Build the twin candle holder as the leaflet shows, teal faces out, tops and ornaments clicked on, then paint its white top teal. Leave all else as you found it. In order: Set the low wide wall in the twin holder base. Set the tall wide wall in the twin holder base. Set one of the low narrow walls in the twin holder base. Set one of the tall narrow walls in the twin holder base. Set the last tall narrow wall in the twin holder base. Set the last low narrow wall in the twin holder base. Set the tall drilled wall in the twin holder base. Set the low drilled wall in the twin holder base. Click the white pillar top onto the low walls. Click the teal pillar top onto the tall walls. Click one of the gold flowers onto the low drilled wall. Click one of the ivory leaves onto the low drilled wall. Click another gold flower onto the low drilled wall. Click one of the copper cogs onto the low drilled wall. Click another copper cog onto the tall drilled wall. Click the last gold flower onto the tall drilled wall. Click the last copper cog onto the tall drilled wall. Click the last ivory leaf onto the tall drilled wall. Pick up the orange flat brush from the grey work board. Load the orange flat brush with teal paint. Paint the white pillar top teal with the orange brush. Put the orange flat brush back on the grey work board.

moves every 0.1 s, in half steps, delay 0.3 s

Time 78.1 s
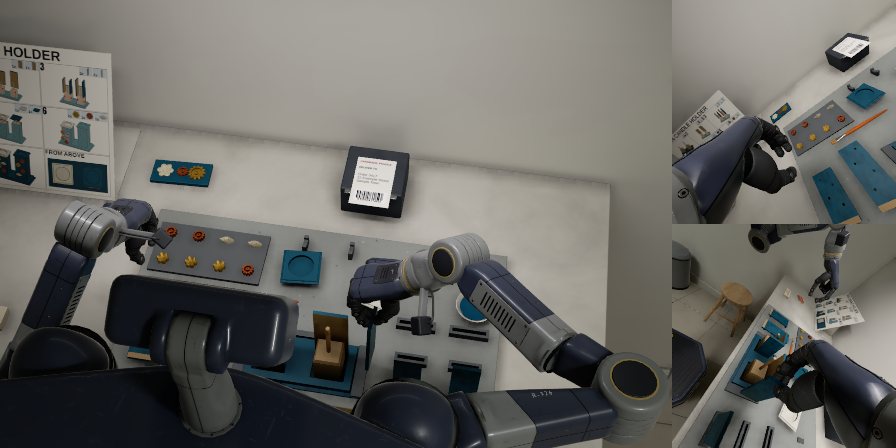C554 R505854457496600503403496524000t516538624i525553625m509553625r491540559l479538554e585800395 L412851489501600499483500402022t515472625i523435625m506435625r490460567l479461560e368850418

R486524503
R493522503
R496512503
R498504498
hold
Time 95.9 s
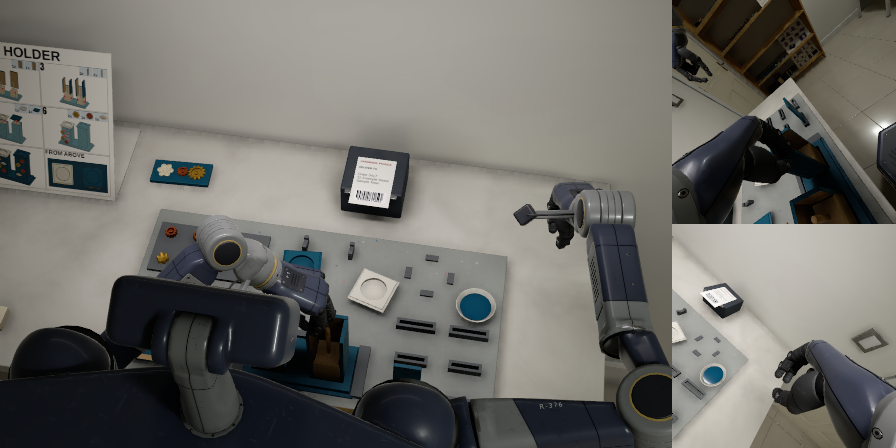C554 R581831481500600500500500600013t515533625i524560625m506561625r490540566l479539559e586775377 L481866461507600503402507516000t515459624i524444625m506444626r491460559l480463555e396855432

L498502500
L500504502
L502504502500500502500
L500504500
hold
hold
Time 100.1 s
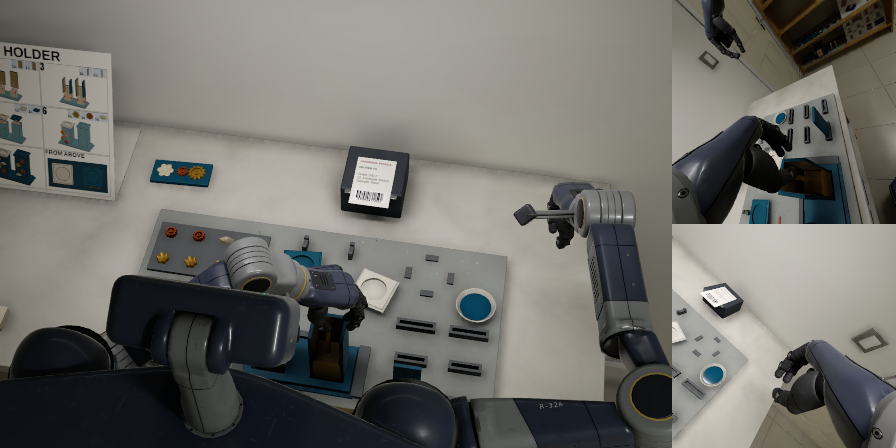C554 R581831481500600500500500600013t515533625i524560625m506561625r490540566l479539559e586775377 L494858456504600503405505469022t515471625i524435625m506435626r490459566l478461559e405853436

L532502484500462500500
L532504484498462500500
L534506485498462500500
L534506483498464500500e552482506
L532506484498464500500
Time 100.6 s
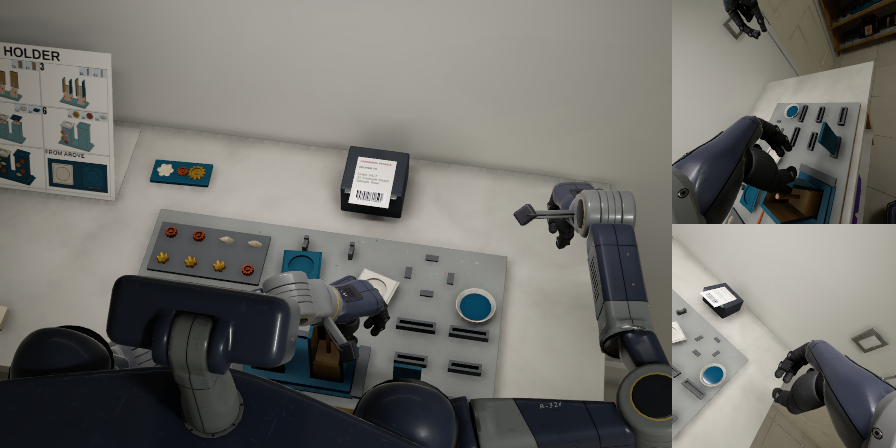C554 R581831481500600500500500600013t515533625i524560625m506561625r490540566l479539559e586775377 L503859452502600503423503437022t515471625i524435625m506435626r490459566l478461559e417852438

L532508484498462500500
L532510484500462500500
L532510484500462500500
L526512487498464500500
L520516490498468500500
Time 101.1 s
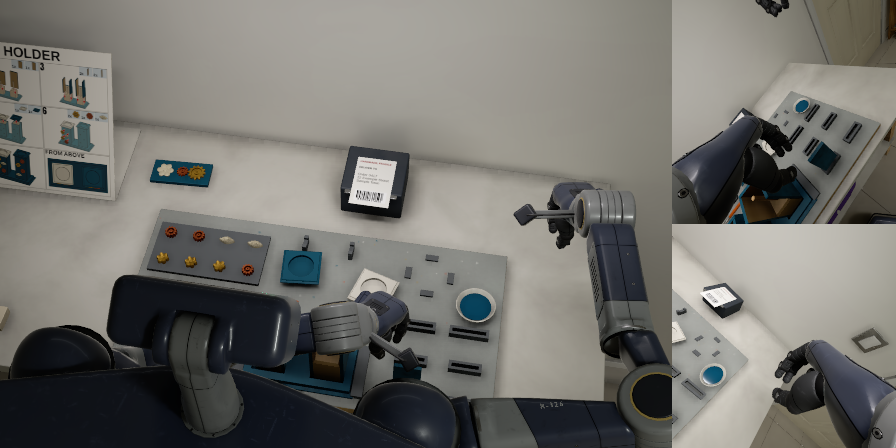C554 R581831481500600500500500600013t515533625i524560625m506561625r490540566l479539559e586775377 L513861449501600501450501413022t515471625i524435625m506435626r490459566l478461559e431848438

L515514491500476500500
L507510495500484500500
L502504498
L500500498500498500500
hold
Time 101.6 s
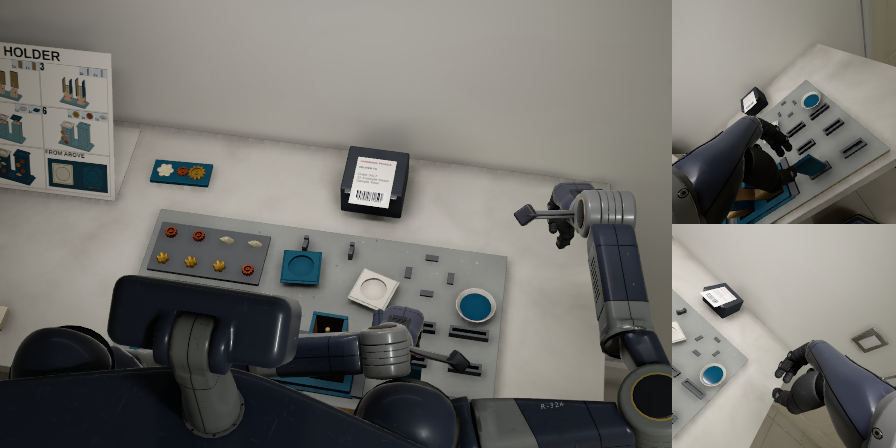C554 R581831481500600500500500600013t515533625i524560625m506561625r490540566l479539559e586775377 L520865446500600500479500402022t515471625i524435625m506435626r490459566l478461559e444845434

hold
L498518498
L498536498
L498540498
L498536498
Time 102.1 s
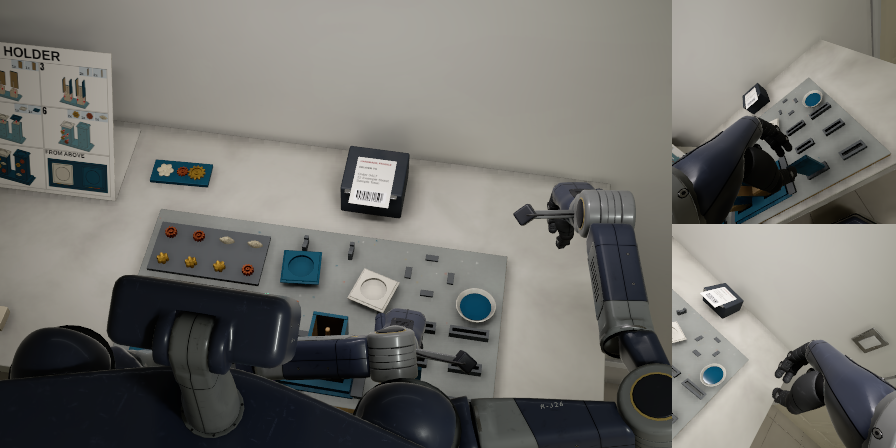C554 R581831481500600500500500600013t515533625i524560625m506561625r490540566l479539559e586775377 L521865445500600500483500402022t515471625i524435625m506435626r490459566l478461559e445844433

L498520498
L498506498
hold
hold
hold
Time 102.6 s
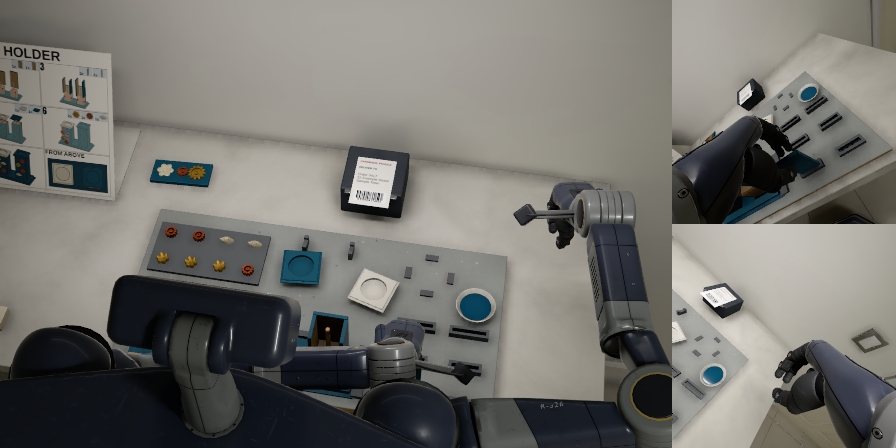C554 R581831481500600500500500600013t515533625i524560625m506561625r490540566l479539559e586775377 L521874445500600500482500402022t515471625i524435625m506435626r490459566l478461559e442848431

Lt500493500i500505500m500505500
hold
Li500505500m500506500
Lt500494500i500505500m500506500
Lt500495500i500505500m500506500
Lt500495500i500505500m500506500
Lt500499500i500505500m500501500
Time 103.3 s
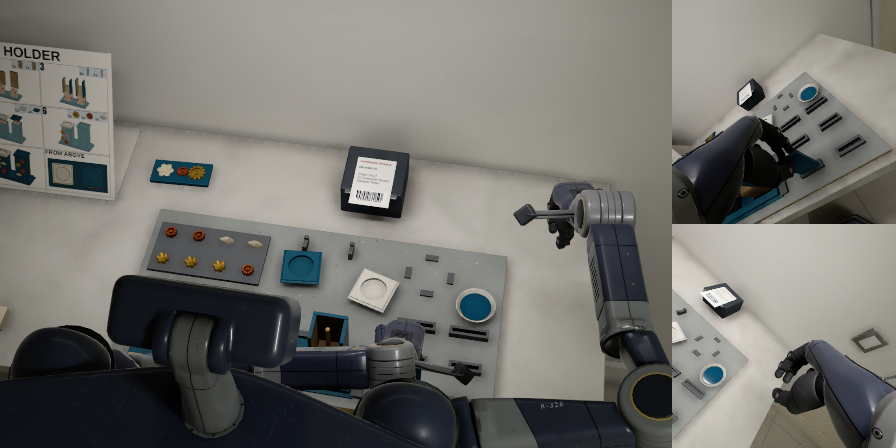C554 R581831481500600500500500600013t515533625i524560625m506561625r490540566l479539559e586775377 L521874446500600500482500402011t515465625i524439625m506440626r490459566l478461559e442848431

Lt500496499i499501500m500502499
Lt501485495i498505498m499506497r500500499l501499499
Lt502475489i497509495m499511494r500500497l501499498
Lt503470486i497514494m499515492l501499497
Lr500500497
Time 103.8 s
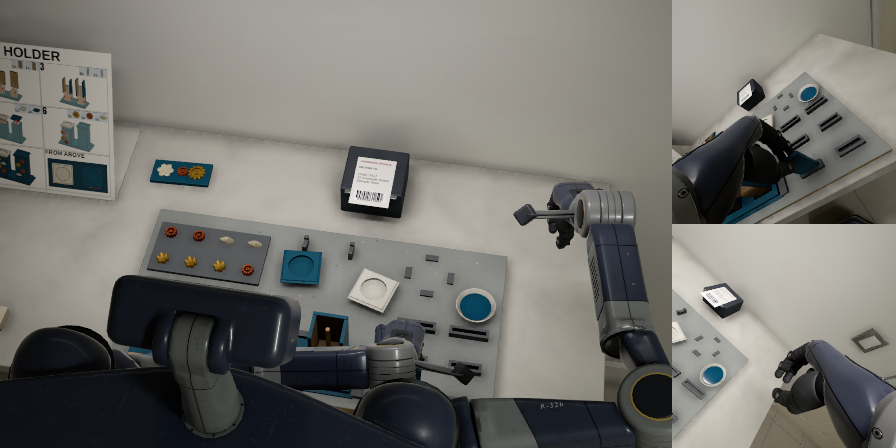C554 R581831481500600500500500600013t515533625i524560625m506561625r490540566l479539559e586775377 L521874446500600500482500402003t515463625i524444626m506444626r490459566l478461559e442848431

Lr500500497l501500498
Ll500500498
Lr500500497l500500498
hold
Lr500499497l500499498
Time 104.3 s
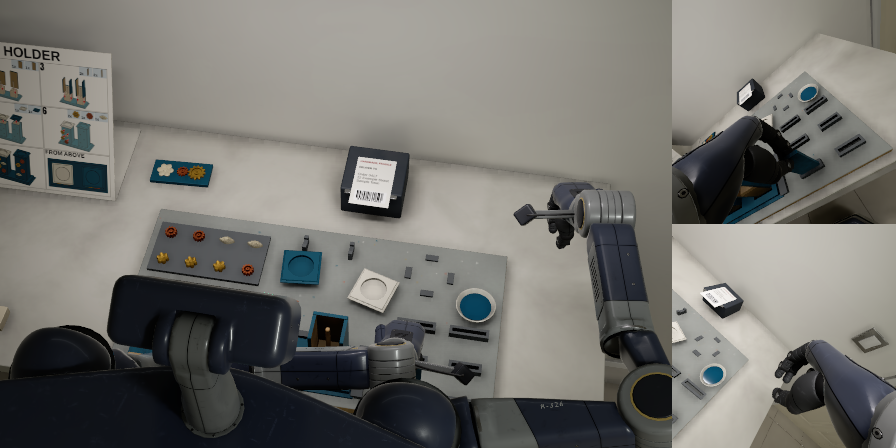C554 R581831481500600500500500600013t515533625i524560625m506561625r490540566l479539559e586775377 L521874446500600500482500402000t515460624i523445625m509445626r490459562l479460556e442848431

Ll502502500
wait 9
L498482498e508488511
L498466498
L498462498
L498468498
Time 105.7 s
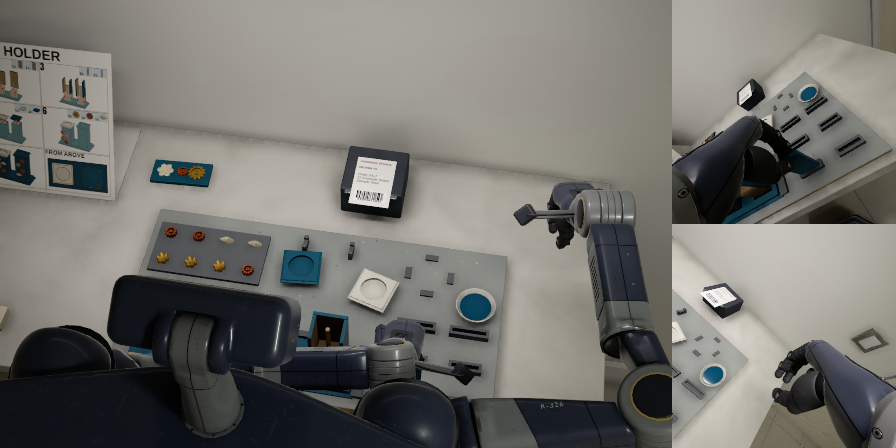C554 R581831481500600500500500600013t515533625i524560625m506561625r490540566l479539559e586775377 L521874445500600500482500402000t515460624i523445625m509445626r490459558l480462554e442848431

L498482498
hold
hold
L494482499500508500500
L489462498500518500500
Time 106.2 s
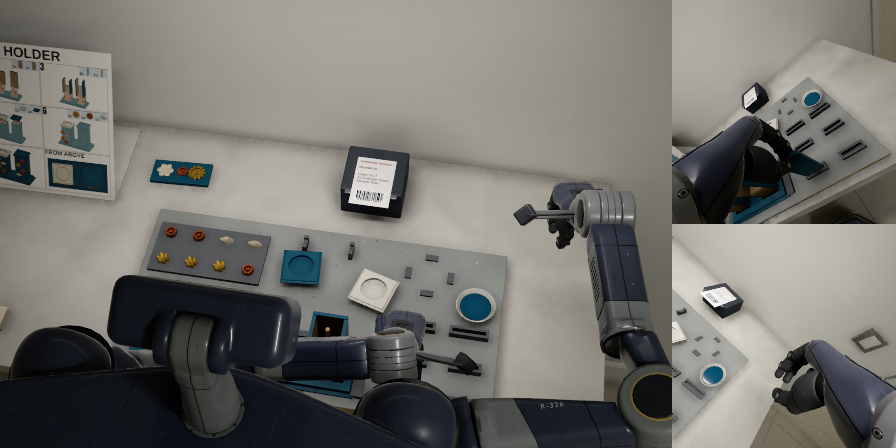C554 R581831481500600500500500600013t515533625i524560625m506561625r490540566l479539559e586775377 L521867446500600500482500402000t515460624i523445625m509445626r490459558l480462554e445845434

L479448496500528498500
L467440496500534498500
L456440496502536500500
L448444496502538500500
L442452495500538500500e456500525
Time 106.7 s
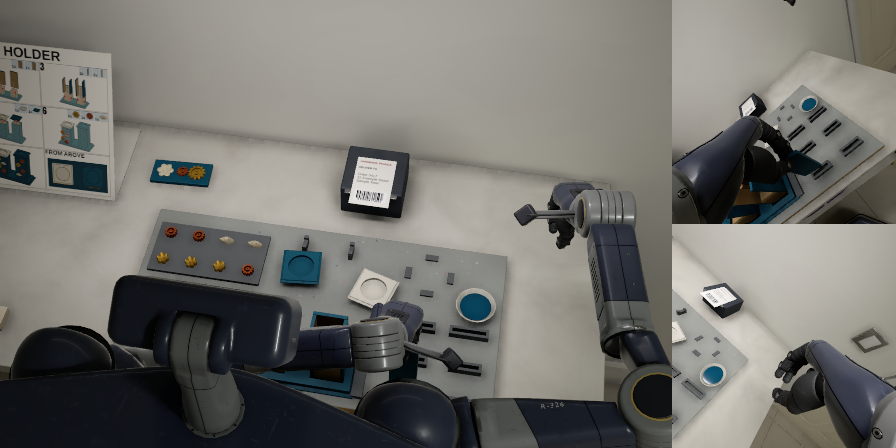C554 R581831481500600500500500600013t515533625i524560625m506561625r490540566l479539559e586775377 L518858445501600500467500406000t515460624i523445625m509445626r490459558l480462554e442844436

L438456495500538500500
L436460496500538500500
L432466497500536500500
L429470499500536500500
L427476500500538500500
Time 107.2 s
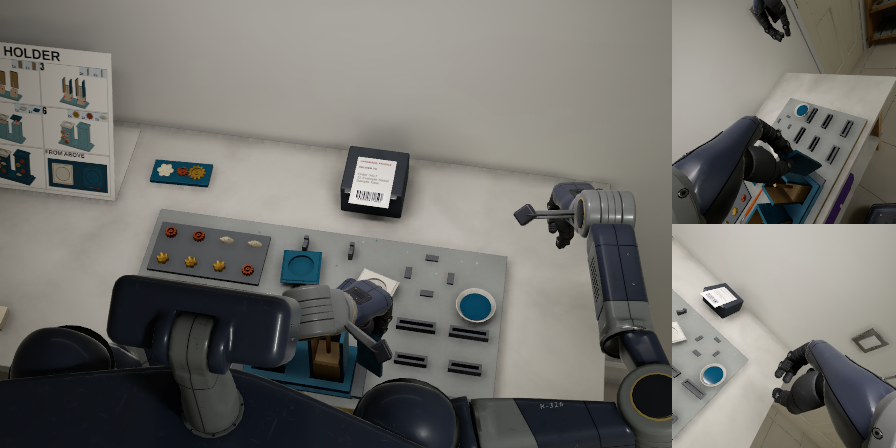C554 R581831481500600500500500600013t515533625i524560625m506561625r490540566l479539559e586775377 L504844444501600501436501424000t515460624i523445625m509445626r490459558l480462554e431845442

L427480502500538498500
L425486504500538498500e429506499
L426492508500538500500e413498504
L425498510502536500500e406494499
L425506514500536500500e404496488
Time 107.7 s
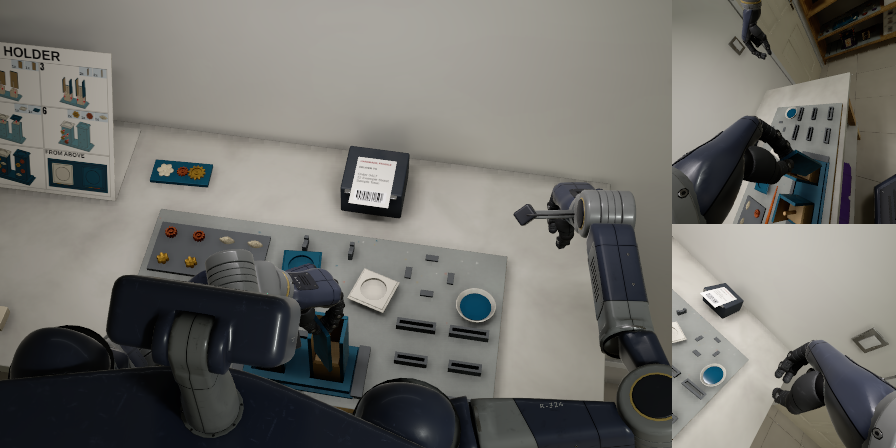C554 R581831481500600500500500600013t515533625i524560625m506561625r490540566l479539559e586775377 L484838444503600500413503451000t515460624i523445625m509445626r490459558l480462554e416848442

L428514516500538500500e406496477
L435524521500538500500e418502465
L440534526500538500500e445512457
L449542530500538500500e467518457
L457550533500536500500e481516465
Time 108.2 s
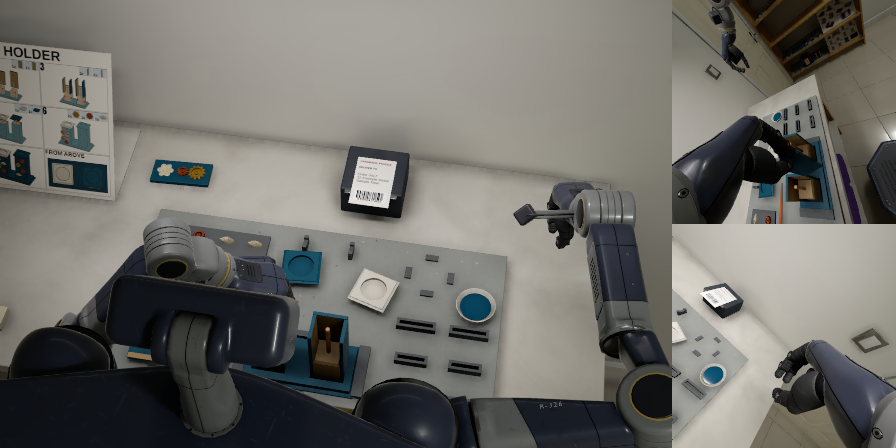C554 R580831481500600500500500600013t515533625i524560625m506561625r490540566l479539559e586775377 L465839448504600501401504485000t515460624i523445625m509445626r490459558l480462554e391848439

L467560539500530500500
L475568541502522500500
L485568539
L494562534
L502546522
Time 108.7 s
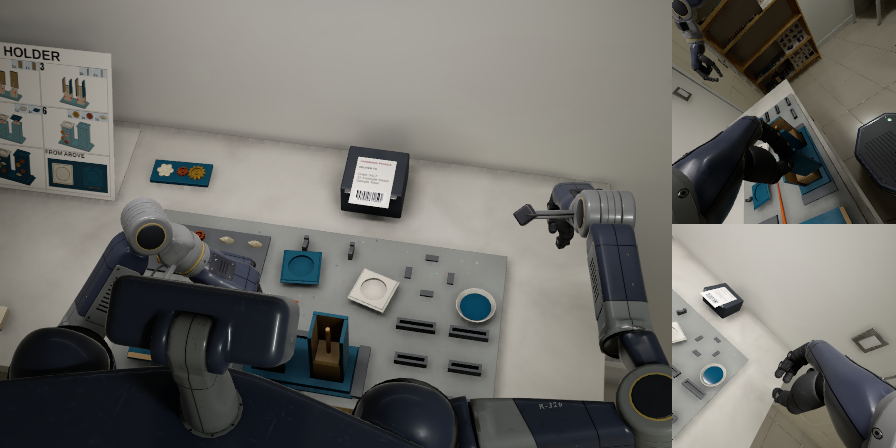C554 R581831481500600500500500600013t515533625i524560625m506561625r490540566l479539559e587775377 L453853458504600499401504516000t515460624i523445625m509445626r490459558l480462554e382852428

L508530511
L509524504500502500500
L508522500
L504512499
hold
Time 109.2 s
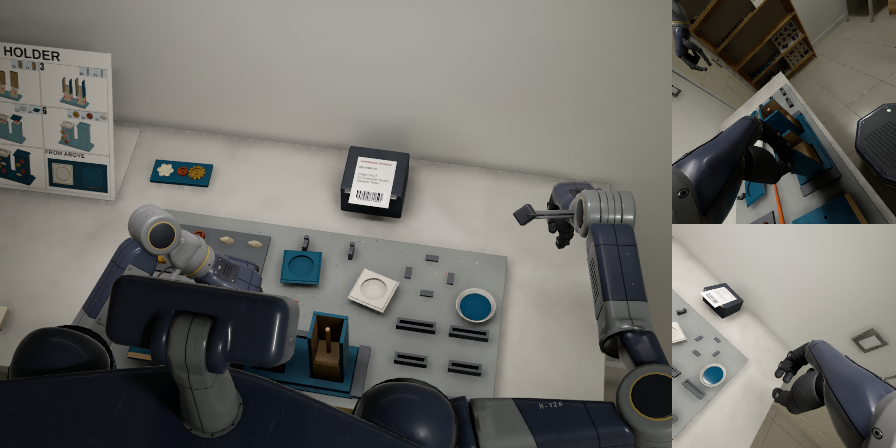C554 R581831481500600500500500600013t515533625i524560625m506561625r490540566l479539559e586775377 L453867465504600499402504519000t515460624i523445625m509445626r490459558l480462554e383855423

hold
L502500498502498500500
L507504497
L506506497502498498500
L500506498
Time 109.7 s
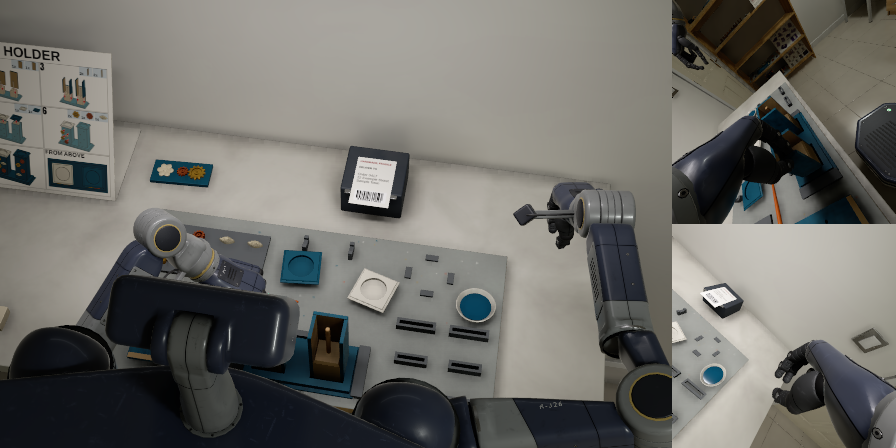C554 R581831481500600500500500600013t515533625i524560625m506561625r490540566l479539559e586775377 L454869465504600499402504520000t515460624i523445625m509445626r490459558l480462554e384856423

L497506496
L498508498
L496506501
L496504503
hold
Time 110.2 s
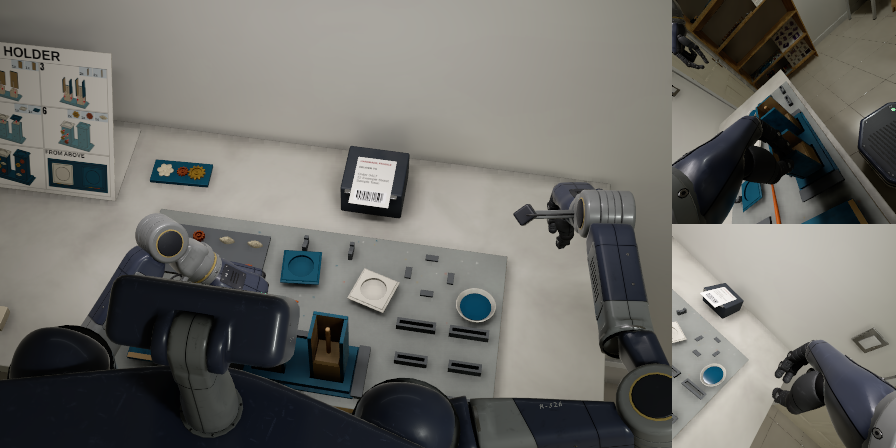C554 R581831481500600500500500600013t515533625i524560625m506561625r490540566l479539559e586775377 L456871465505600500402505518000t515460624i523445625m509445626r490459558l480462554e385857421

L498500500
hold
hold
L500500500498502502500
L500504502
L500506502498500502500
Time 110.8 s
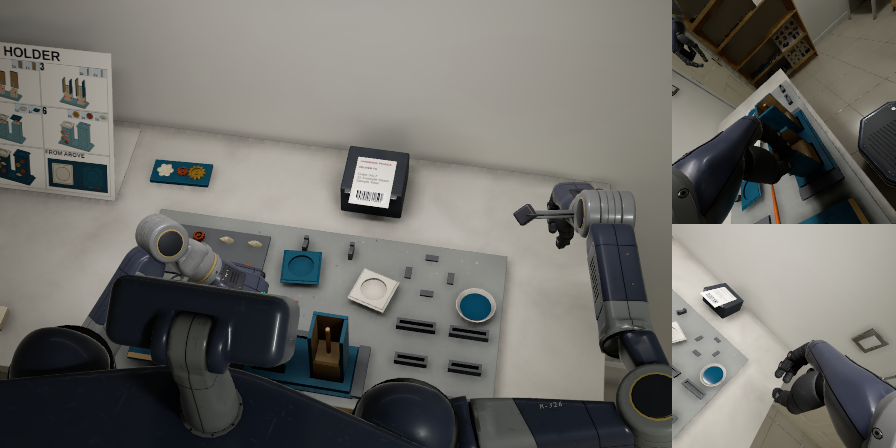C554 R581831481500600500500500600013t515533625i524560625m506561625r490540566l479539559e586775377 L455872465505600500402505518000t515460624i523445625m509445626r490459558l480462554e385857420

L500504500500500502500
hold
L501502496
hold
Ll499500501
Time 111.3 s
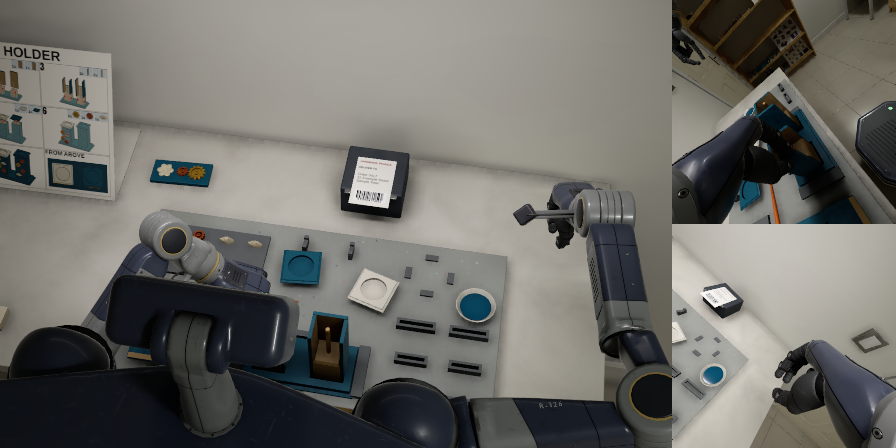C554 R580831481500600500500500600013t515533625i524560625m506561625r490540566l479539559e586775377 L456873466503600499402503519000t515460624i523445625m509445626r490459558l480462554e385856422

hold
Lm498509496
Lt502478491i498510496m499506497
Lt500492498i499503499m499502499
Lt500501500i500499500m500499500
Lt500502500i500498500m500498500
Lt500503500i500497500m501496500
Lt500503499i500495500m501495500
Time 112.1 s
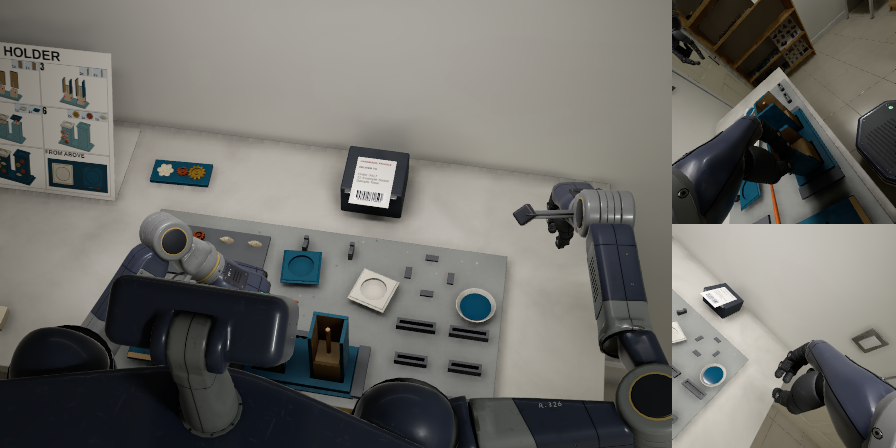C554 R580831481500600500500500600013t515533625i524560625m506561625r490540566l479539559e586775377 L456873466503600500402503519001t515461625i523445625m509445626r490458558l479462555e385857422

Lt500504499i500496500m500492500r500500502l501500502
Lm498491501
Lt500502500r500501506
Li501500500m498493502l500500501
Lm498496501r500501505l500500501
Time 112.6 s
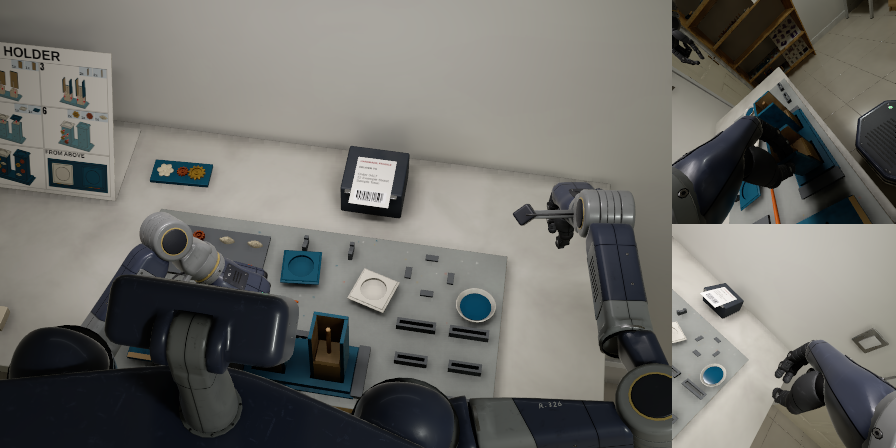C554 R580831481500600500500500600013t515533625i524560625m506561625r490540566l479539559e586775377 L456873466503600500402503519009t515466624i523440625m508444624r490459558l479462555e385857422

Lt500499500m499500500r500500502
Lm500503500r500500502l500499501
Lm501504500
L496496501l500499501
L498484498l501499501
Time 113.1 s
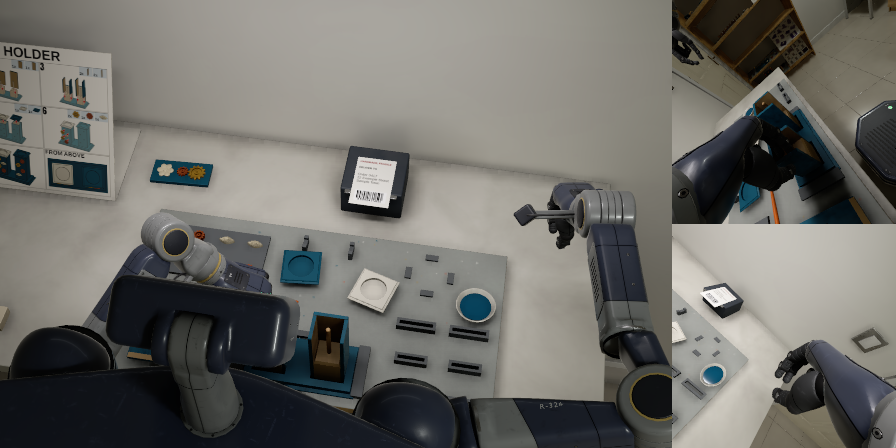C554 R581831481500600500500500600013t515533625i524560625m506561625r490540566l479539559e586775377 L456874466503600500402503519016t515468624i524439625m505435626r490460565l479462557e385857422

L498472498
L498470498l500500501e490486522
L498476498l500500501
L498486498
hold
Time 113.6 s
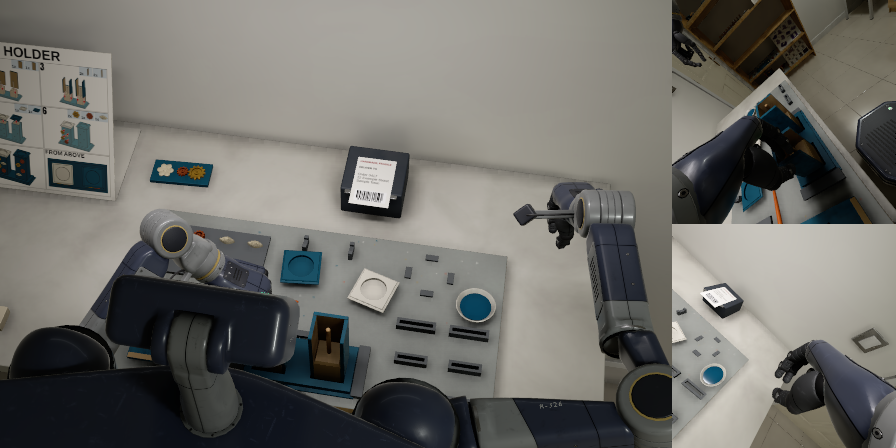C554 R581831481500600500500500600013t515533625i524560625m506561625r490540566l479539559e586775377 L456870466503600500402503519013t515467624i524439625m506439626r490460566l479461559e385856424

hold
hold
L492482514t500508500i500492500m500492500
L488464531t500517500i500483500m500484500
L480454555500500502500t500524500i500476500m500477500
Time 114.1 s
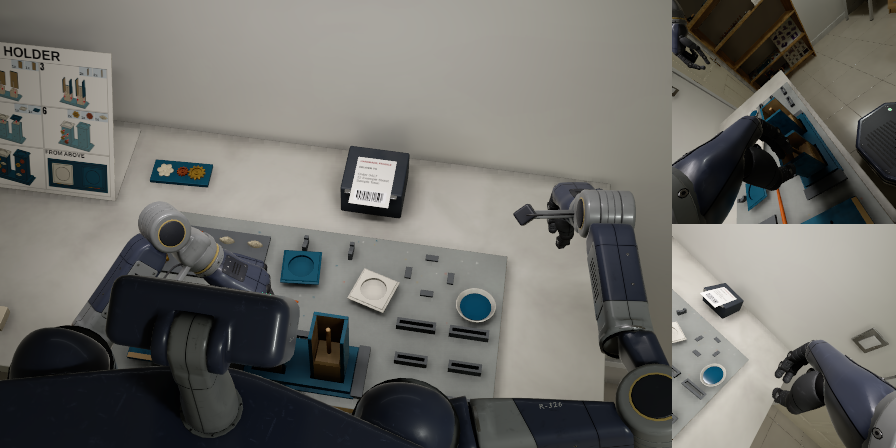C554 R581831481500600500500500600013t515533625i524560625m506561625r490540566l479539559e586775377 L456867466503600500402503519013t515467624i524439625m506439626r490460566l479461559e384854426

L473454574t500525500i500476500m500476500
L471456585500498502500
L470460589
L468464590
L468470590502500502500
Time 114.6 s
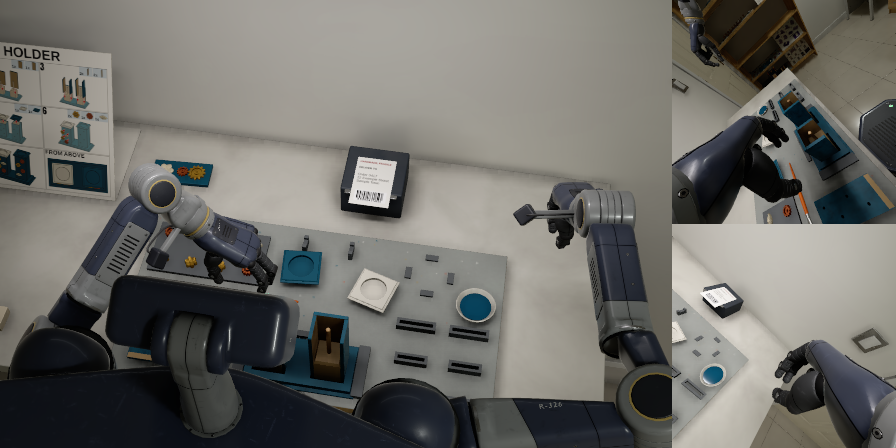C554 R581831482500600500500500600013t515533625i524560625m506561625r490540566l479539559e586775377 L451857480502600499402502519066t515494625i524412626m506412626r490460566l479461560e382846437

L470478587e507438546
L472486579500498502500
L477500559
L485510538
L493508516
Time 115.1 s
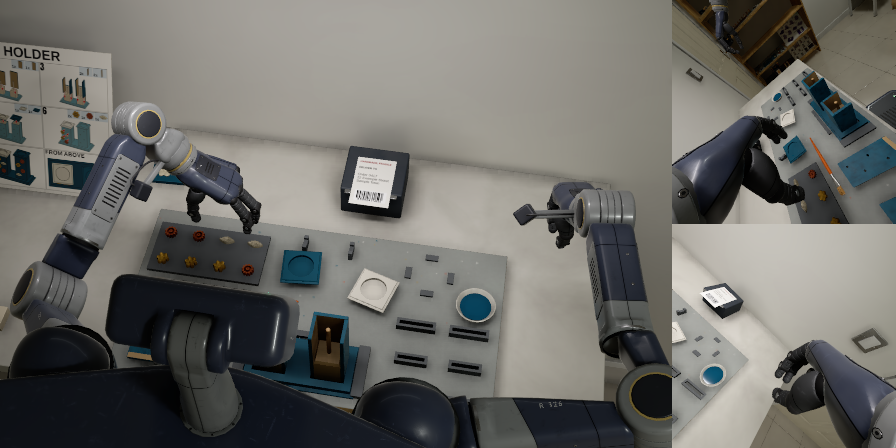C554 R581831481500600500500500600013t515533625i524560625m506561625r490540566l479539559e586775377 L443849505500600499402501518076t515499625i524408625m506408626r490460566l479461560e383830452

hold
hold
hold
L498500498
Re505524503
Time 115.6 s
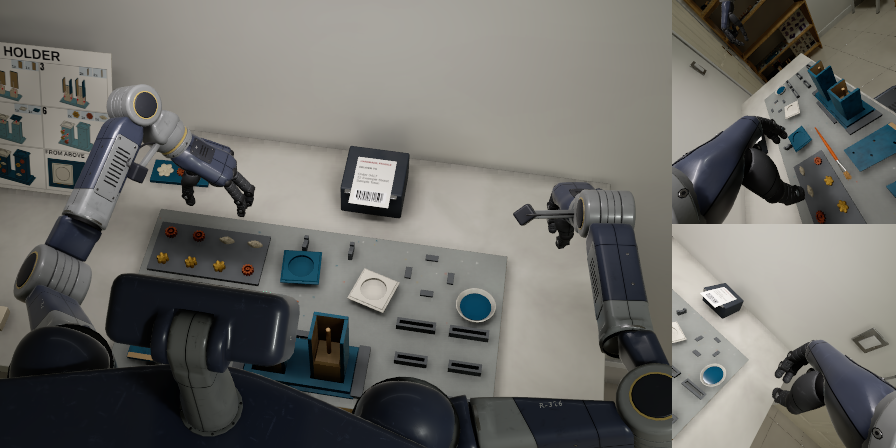C554 R580831481500600500500500600013t515533625i524560625m506561625r490540566l479539559e587775377 L441850512500600499402500518076t515499625i524408625m506408626r490460566l479461560e385825455

Re507542507
Re507548507
Re505538505
hold
hold
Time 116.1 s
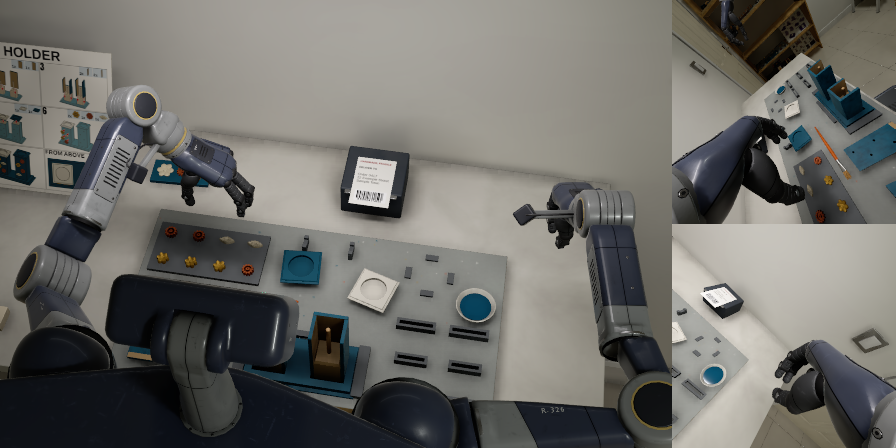C554 R580831481500600500500500600013t515533625i524560625m506561625r490540566l479539559e587780377 L440851512500600500402500518076t515499625i524408625m506408626r490460566l479461560e385825455

hold
B497500500
B487501500
B471501500
L496494489502500500500 B457502501
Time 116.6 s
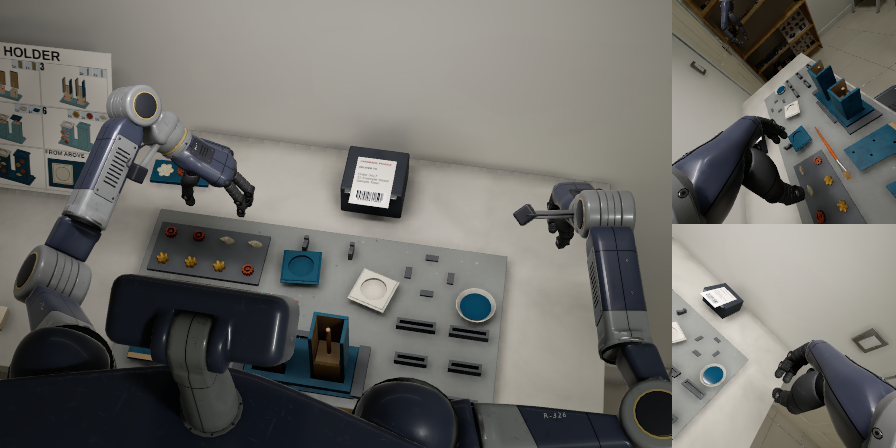C554 R580831481500600500500500600013t515533625i524560625m506561625r490540566l479539559e588784377 L440850512500600500402500518076t515499625i524408625m506408626r490460566l479461560e385825455

B451502501
B453502500
B463501500
B478501500
L503508516
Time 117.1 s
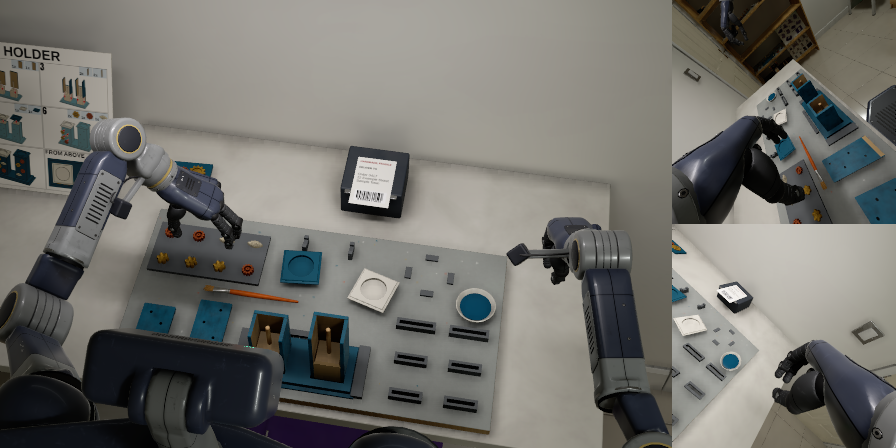C554 R576831461501600500500500600013t515533625i524560625m506561625r490540566l479539559e584784360 L436850492500600500402500518076t515499625i524408625m506408626r490460566l479461560e381825438

hold
hold
hold
hold
hold
